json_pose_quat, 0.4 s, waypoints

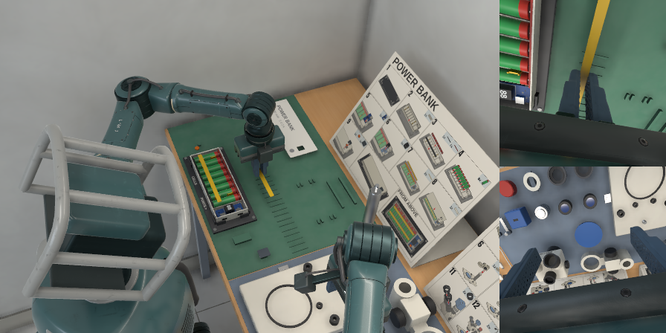R 376 -178 270, 0 0 -100, 0 100 0, 110. L 423 332 57, 1 1 -100, 100 0 1, 9. Base. Camera 85 -511 1125, 23 61 -76, 93 -36 -1
{"right": {"position": [0.376, -0.178, 0.270], "rotation": [0.000, 0.000, -1.000, 0.000], "gripper": 0.110}, "left": {"position": [0.423, 0.332, 0.057], "rotation": [0.002, 0.706, 0.708, 0.008], "gripper": 0.009}, "base": [0.000, 0.000, 0.000]}

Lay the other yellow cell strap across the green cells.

{"left": {"position": [0.349, 0.371, 0.055], "rotation": [0.000, 0.706, 0.708, 0.004], "gripper": 0.000}}
